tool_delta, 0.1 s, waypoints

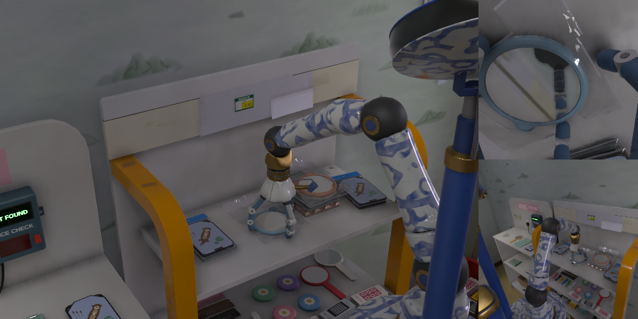R 87 934 1391, 0 100 1, -50 1 -87, 114, tips 0 -76 146, 43 24 147, -57 40 146. Base. Camera 950, -1 47 88, 100 2 0

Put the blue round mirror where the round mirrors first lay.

R500500470501500499510t500496500i508505500m494501500 B500500500
